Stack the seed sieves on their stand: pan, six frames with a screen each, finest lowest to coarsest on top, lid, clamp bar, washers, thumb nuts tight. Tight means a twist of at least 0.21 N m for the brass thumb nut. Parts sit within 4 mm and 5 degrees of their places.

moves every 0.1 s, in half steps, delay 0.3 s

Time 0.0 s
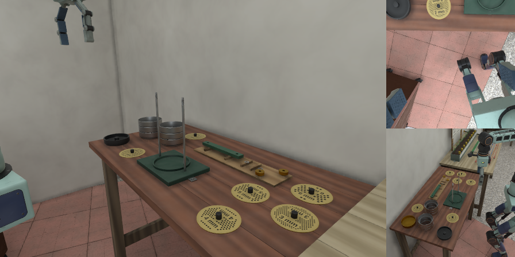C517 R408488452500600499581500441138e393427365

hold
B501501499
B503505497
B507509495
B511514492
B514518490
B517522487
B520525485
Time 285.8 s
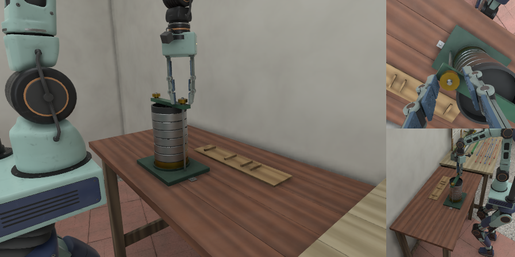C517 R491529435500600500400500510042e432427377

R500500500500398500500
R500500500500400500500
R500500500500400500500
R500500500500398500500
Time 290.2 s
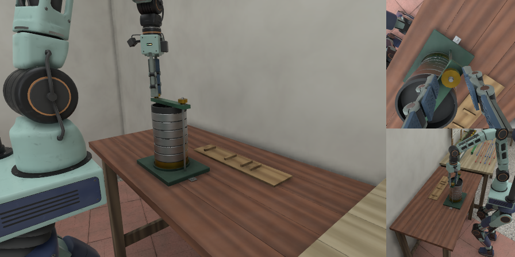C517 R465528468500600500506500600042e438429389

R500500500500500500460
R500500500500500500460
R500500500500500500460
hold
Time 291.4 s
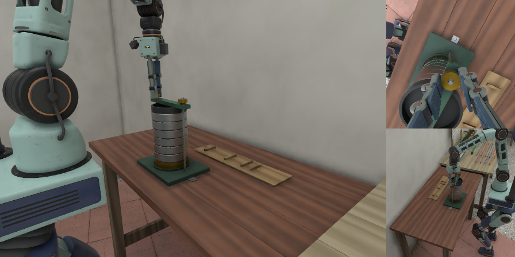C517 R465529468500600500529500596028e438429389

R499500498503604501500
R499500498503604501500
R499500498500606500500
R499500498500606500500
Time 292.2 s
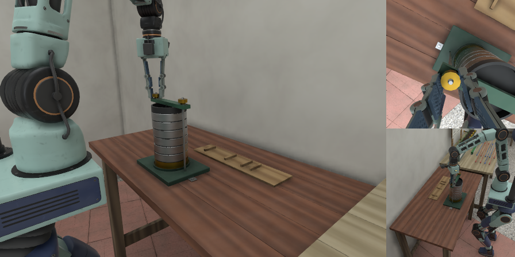C517 R465529468500600500596500472028e436429390

R499500498501604502500
R499500498501606502500
R499500498501582502500
R502500499500540500500
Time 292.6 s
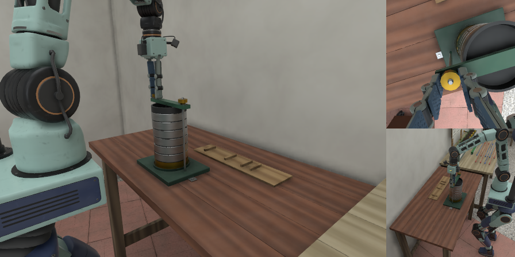C517 R465529468500600500549500413028e435429390

hold
hold
R502500499500532500500
R502500499500558500500
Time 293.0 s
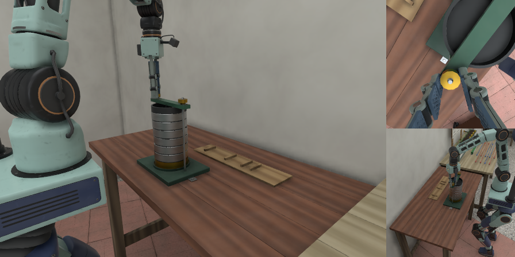C517 R465529468500600500495500400029e435429391

R501500497500542500500
R499500498
hold
hold
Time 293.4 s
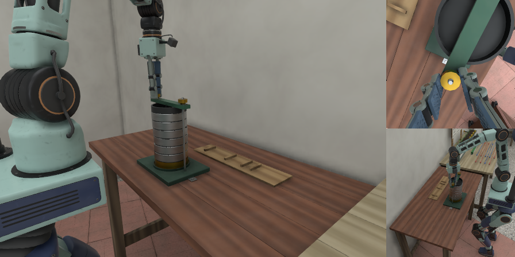C517 R465529468500600500473500404028e435429391

R499500498500534500500
R499500498500560500500
R499500498500544500500
hold
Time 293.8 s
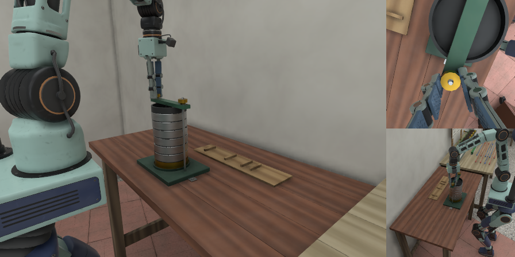C517 R466529468500600500468500405028e435429391

hold
R499500498500500500517
hold
R500498500
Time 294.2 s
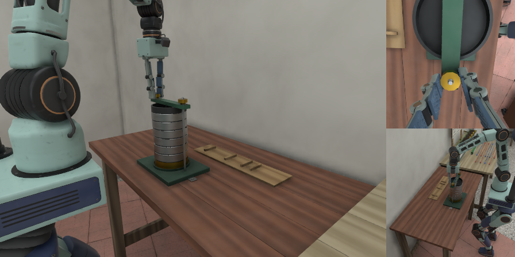C517 R465530468500600500442500418028e434429391

hold
R500498500
R500488500
R500472500
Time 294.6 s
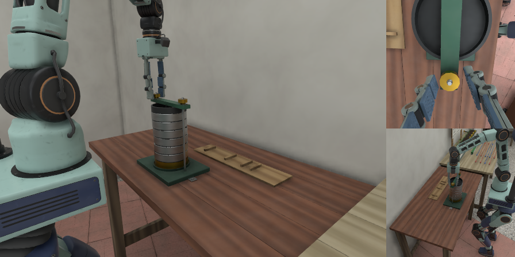C517 R465529468500600500442500418046e434429391

R497450502
R490434504
R476434510
R457446518
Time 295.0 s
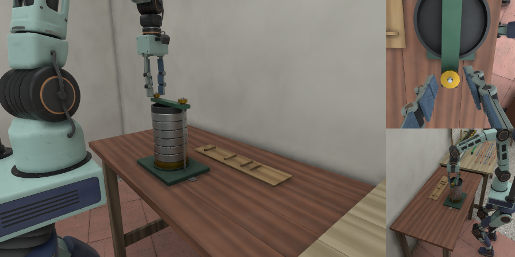C517 R465526468500600500442500418046e434429390

R434460530
R419472536
R417482537
R423484531
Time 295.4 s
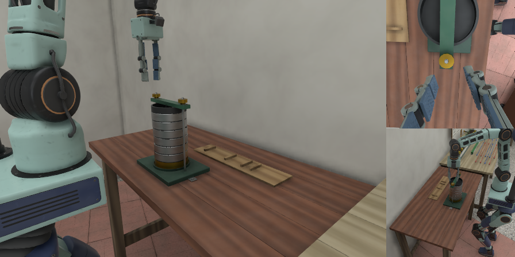C517 R460513470500600500442500418046e432428387

R445488522
R466494514
R485498507
hold
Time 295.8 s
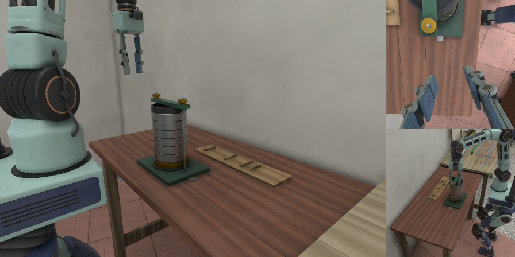C517 R442508477501600500442500418046e430429390

hold
hold
hold
hold
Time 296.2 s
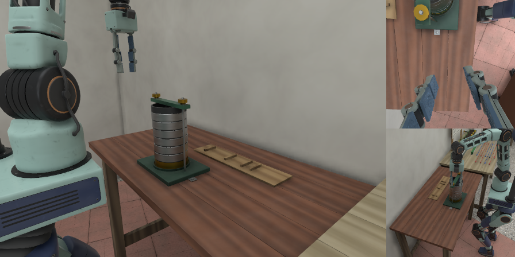C517 R438507479500600500442500418046e429429392

hold
hold
hold
hold
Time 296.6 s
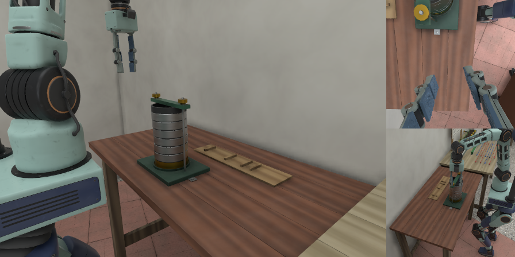C517 R438507479500600500442500418046e429429392

hold
hold
hold
hold
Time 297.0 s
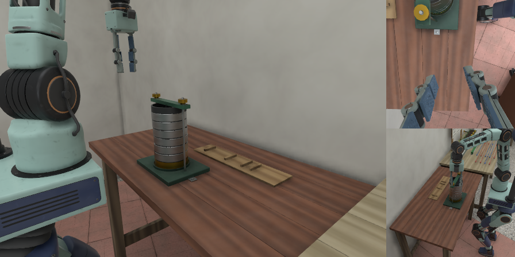C517 R438507479500600500442500418046e429429392

done
